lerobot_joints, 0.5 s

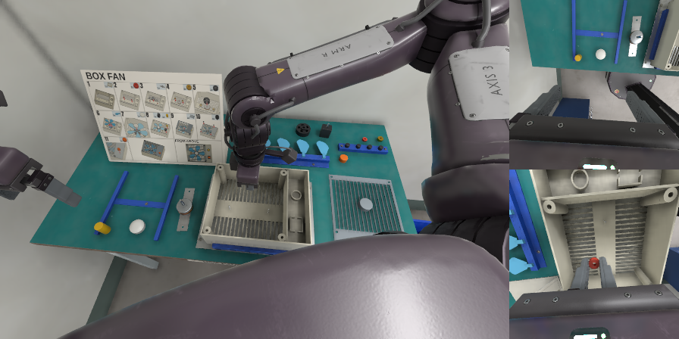R joints 104 32 -112 118 -72 4 108, 391 -101 139, 0 0 -100, -91 41 0, 17. L joints 150 58 -136 121 -82 28 -62, 400 287 298, 0 0 -100, -42 -91 0, 110. Torso joints 754. Base. Camera 121 -21 651, 51 -17 -85, -32 -95 0
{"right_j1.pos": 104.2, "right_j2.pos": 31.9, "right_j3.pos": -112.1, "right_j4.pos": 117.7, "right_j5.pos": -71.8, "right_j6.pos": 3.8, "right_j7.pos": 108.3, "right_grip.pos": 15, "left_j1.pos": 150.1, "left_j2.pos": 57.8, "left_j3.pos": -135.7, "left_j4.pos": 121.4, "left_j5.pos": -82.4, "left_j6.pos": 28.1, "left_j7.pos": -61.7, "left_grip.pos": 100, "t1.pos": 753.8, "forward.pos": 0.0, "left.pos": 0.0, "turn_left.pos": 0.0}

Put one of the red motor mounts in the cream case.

{"right_j1.pos": 95.8, "right_j2.pos": 17.2, "right_j3.pos": -113.2, "right_j4.pos": 107.5, "right_j5.pos": -67.7, "right_j6.pos": -1.2, "right_j7.pos": 113.0, "right_grip.pos": 6, "left_j1.pos": 149.8, "left_j2.pos": 57.7, "left_j3.pos": -135.7, "left_j4.pos": 121.6, "left_j5.pos": -82.1, "left_j6.pos": 27.8, "left_j7.pos": -61.3, "left_grip.pos": 100, "t1.pos": 756.4, "forward.pos": -0.1, "left.pos": 0.0, "turn_left.pos": 0.0}
